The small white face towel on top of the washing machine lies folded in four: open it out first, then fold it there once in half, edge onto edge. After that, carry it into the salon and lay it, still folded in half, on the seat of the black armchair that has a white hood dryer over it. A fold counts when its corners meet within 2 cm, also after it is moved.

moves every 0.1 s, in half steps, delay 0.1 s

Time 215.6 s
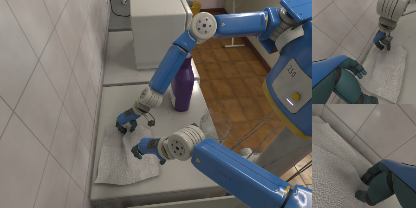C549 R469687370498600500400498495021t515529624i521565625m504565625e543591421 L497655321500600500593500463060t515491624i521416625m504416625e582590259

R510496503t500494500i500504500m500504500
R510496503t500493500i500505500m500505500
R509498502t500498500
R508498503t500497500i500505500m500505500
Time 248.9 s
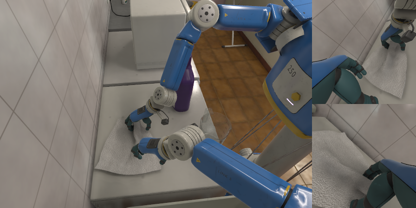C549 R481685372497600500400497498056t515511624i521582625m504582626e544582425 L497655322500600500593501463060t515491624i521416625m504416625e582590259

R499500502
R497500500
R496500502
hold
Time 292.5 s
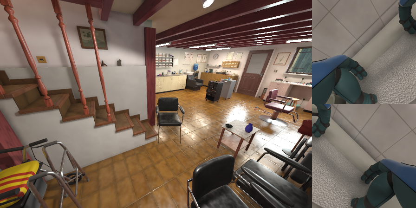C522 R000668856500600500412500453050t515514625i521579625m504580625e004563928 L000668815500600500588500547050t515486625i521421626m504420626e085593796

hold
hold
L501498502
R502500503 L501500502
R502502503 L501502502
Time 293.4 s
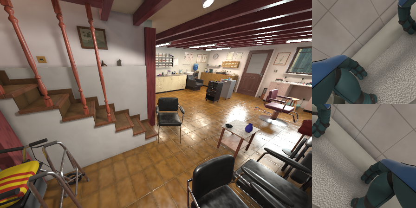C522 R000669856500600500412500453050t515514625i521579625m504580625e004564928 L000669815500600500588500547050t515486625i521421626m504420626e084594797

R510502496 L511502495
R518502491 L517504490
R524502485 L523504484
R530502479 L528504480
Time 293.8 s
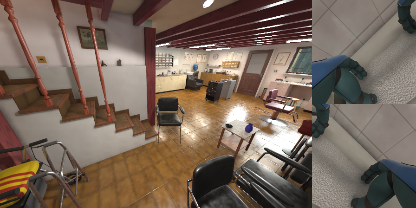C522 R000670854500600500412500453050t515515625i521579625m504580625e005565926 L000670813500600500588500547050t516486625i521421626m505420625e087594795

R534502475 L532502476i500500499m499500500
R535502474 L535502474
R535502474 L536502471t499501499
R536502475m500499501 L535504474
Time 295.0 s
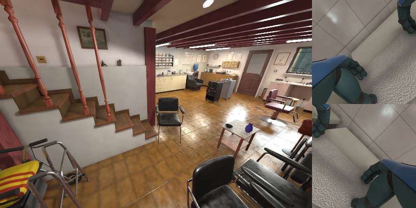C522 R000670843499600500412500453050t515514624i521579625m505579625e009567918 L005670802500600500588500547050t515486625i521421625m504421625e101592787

hold
Li500500501
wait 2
Rt502500500m500500501 Lm500501500
hold
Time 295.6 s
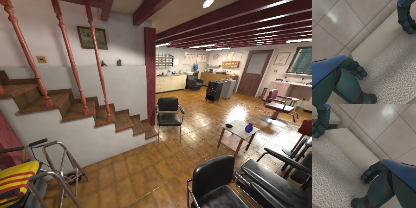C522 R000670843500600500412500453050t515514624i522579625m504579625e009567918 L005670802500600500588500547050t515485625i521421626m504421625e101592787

L500494500i501500500
Ri499500500 L502480499
Rm499501500 L499468494501500494500t499508499i501493499m501493500
L490466480508500483500i500492499m500492500
L481472465514500473500t500506500
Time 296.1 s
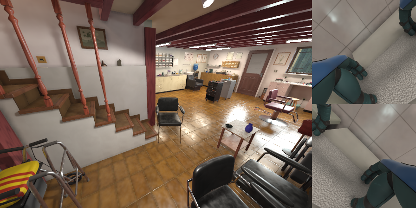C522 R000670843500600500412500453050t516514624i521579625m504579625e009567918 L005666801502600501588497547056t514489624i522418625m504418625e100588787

L477484458517500466500t501502500i499497500
Rt500500499 L478494460518500465500
L478498460518500465500
L479498461517500466500
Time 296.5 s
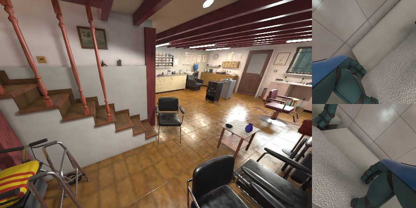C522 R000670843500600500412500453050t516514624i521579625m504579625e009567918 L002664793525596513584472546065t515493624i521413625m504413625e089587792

Rt500500501m501501500 L483498468514500473500
Ri501500501 L488498477509500480500
Ri501501501 L495498489505500490500
L501498497
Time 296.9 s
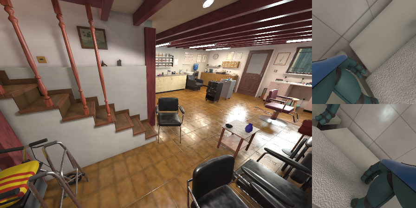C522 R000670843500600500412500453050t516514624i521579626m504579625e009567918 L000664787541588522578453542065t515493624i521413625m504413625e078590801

hold
Ri500501500m500501501
hold
Rt499500500i500501499
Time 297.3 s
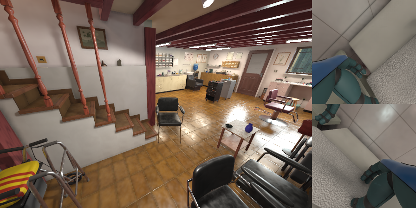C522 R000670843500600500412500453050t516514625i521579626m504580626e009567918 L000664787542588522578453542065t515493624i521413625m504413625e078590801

L501500502t500499500i500501500m500501500
L501508502
L501520502
L501530502i500501500
Rm499500500 L502534503
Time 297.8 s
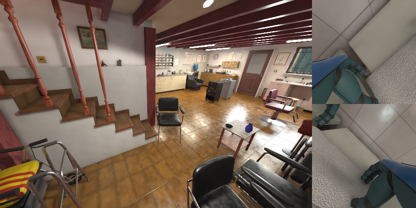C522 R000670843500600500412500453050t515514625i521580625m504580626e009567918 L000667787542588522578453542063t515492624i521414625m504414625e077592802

L504532502
L506528506
L510520508
L513512510t500498500i500501500
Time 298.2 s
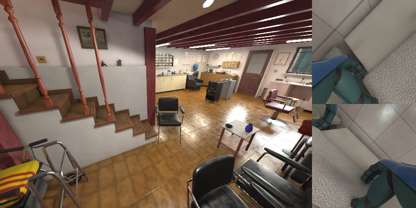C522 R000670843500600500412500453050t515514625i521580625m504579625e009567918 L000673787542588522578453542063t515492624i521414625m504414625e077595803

L517502508m500501500e515494486
L518498510t500499500
Ri500500501m500501500 L514492508t500491500i500506500m500503500
L510488508t500495500m500505500
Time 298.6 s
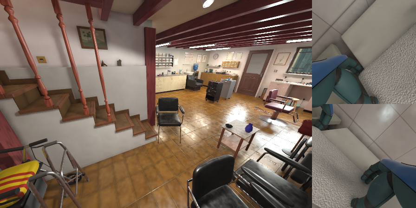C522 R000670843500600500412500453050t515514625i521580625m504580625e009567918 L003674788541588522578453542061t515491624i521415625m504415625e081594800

Rm501500500 L506480506m500505500
L503476505t500496500i500503500m500502500
L505474504t501485498i500510499m500504499
L505476504t500496500i500505500m500505500
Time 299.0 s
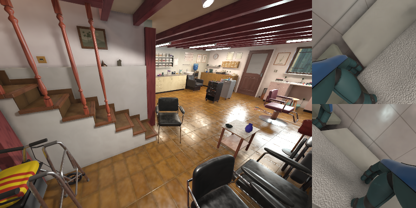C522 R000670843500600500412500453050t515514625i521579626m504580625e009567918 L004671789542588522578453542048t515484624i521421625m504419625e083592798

Rt499501499 L505478504
Ri501500499 L502482503t499502501i500501501m500504501
L499486503t500498500i500502500m500501500
Lt501488498i500508499m500503499
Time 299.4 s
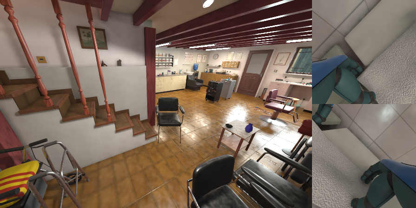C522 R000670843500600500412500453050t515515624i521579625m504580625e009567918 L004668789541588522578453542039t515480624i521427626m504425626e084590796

L499494503t500499500i500502500m500501500
Lt500494499i500505499m500504499
Rt500500501m499500500 Lt499506501i500497500m500501500
Lm500501500
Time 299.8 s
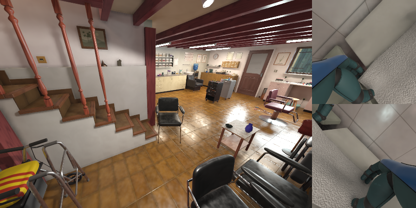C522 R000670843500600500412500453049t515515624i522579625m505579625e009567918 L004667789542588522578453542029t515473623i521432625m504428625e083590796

Ri500501501 L501498502i500496501
hold
hold
Ri499501500
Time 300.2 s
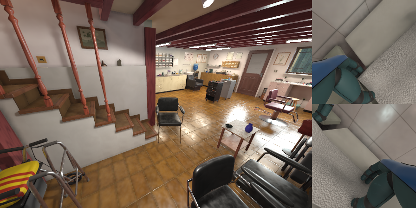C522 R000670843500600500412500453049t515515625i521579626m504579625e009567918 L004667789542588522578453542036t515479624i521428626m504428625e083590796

Rt501499500 Lt500495500i500506500m500504500
L499498506
L496496509t500495500i500506500m500504500
L495496510t500496500i500506500m500504500
L494494509t500496500i500506500m500504500
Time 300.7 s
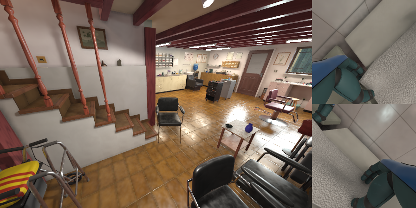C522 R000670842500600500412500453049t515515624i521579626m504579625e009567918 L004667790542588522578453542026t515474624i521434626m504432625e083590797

Rm501501500 L494496506t500496500i500506499m500504500
Rt501499500i500501500 L495494503t500496500i500507499m500504500
L497496502t500496500i500506500m500504500
Ri501500500 Lt500496500m500504500
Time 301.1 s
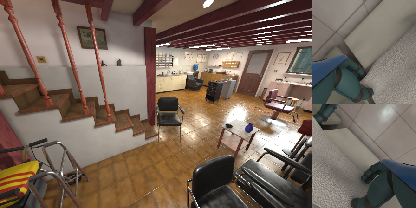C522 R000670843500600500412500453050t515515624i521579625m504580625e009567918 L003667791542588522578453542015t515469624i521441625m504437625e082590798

L499498503t500496500i500505500m500505500
Lt500495500i500506500m500505500
Rt501499500 Lt500495500i500506500m500505500
Rm500500501 Lt500494500i500507499m500505500
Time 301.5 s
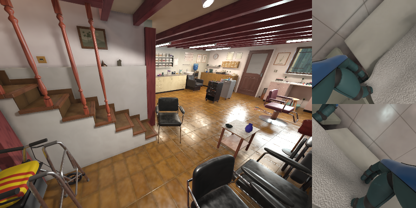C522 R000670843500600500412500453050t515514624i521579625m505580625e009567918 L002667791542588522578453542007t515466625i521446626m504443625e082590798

Lt500493499i500507498m500505500
Ri500501500 Lt500496499i500505499m500506500
Rm499500500 Lm500507499
Lm500508499
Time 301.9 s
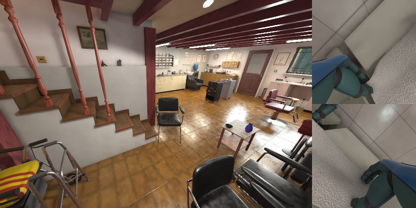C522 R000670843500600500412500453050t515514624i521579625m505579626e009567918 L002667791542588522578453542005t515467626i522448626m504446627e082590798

Lt501487496i499508497m500504497
Lt502474491i498515494m501507495
Rt500499500i499501500 Lt504463484i497522489m501511493
Lt504461482i496524488m501513493
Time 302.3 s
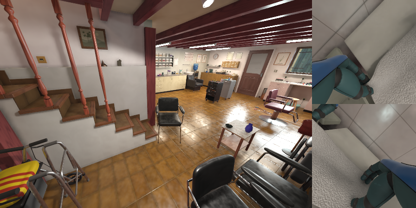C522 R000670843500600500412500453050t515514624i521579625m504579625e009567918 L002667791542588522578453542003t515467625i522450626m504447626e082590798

hold
L499496503
Lm503512493
hold
Ri500501500m501500500 L501498502
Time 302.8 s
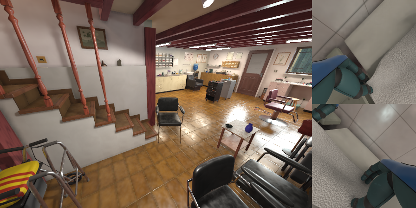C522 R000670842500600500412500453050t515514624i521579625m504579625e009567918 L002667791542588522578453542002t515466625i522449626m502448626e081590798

R500490504 L500494500498500501500
R500474504t500498500i501502500m501502500 L497488499499500503500
R499458494496500493500t500497500i501503500m500503500 L494476499500500504500
R495452477492498486500t500498500i500502500 L494468499501500506500
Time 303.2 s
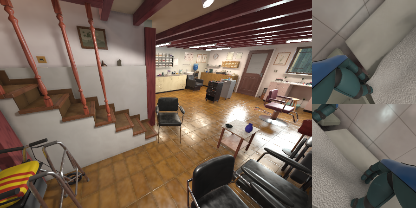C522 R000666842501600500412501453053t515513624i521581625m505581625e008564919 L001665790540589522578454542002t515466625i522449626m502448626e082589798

R492462465486496478500 L498466497502498508500
R491478454485496472500 L500470496504496507500
R490490450483496468500 L500472496504496507500
R490494445483496468500 L497472495506496506500
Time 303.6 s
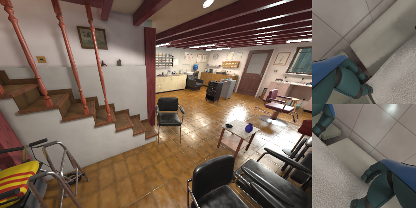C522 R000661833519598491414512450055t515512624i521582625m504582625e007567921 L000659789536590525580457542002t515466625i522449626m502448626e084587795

R488496446481498469500 L499472494507496507500
R489496448483498468500 L500472496507496507500
R492496456485500472500 L501474497504496507500e506488494
R494496464488500477500 L500478500503496505500
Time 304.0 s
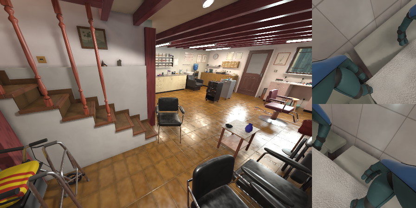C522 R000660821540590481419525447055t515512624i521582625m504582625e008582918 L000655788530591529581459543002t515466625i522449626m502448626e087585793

R498496478492500486500 L502484499502498503500
R499498491 L503490501
hold
hold
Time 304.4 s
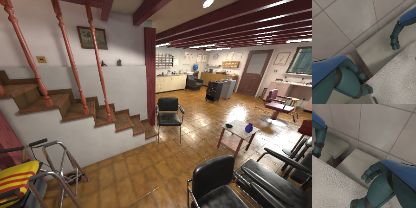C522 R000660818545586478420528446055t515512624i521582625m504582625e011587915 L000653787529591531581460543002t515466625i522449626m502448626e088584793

L500496504
hold
hold
R503494505 L500496504
hold
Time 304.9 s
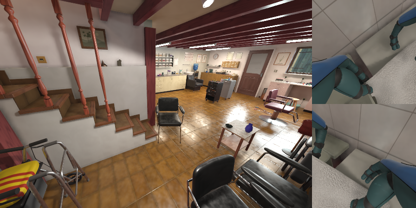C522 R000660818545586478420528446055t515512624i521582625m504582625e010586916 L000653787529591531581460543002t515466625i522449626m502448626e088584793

hold
hold
Re504500495
Re505488485
Re508476483
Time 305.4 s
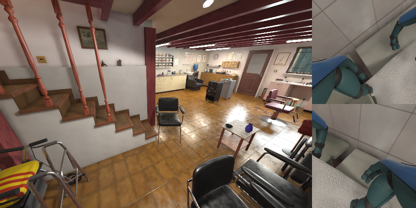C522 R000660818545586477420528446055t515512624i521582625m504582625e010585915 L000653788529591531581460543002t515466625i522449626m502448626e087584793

Re511472479
Re511478479
Re512482478
Re512486481
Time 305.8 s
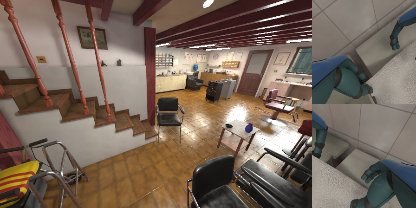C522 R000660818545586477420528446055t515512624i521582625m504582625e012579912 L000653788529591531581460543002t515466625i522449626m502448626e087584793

Re515484482
R503498505e513488480
Re516486476
Re513494480
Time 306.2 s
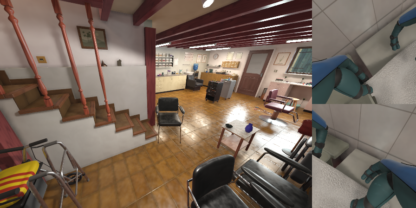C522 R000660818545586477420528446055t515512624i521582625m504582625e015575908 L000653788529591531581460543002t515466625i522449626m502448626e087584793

hold
hold
hold
R500496504
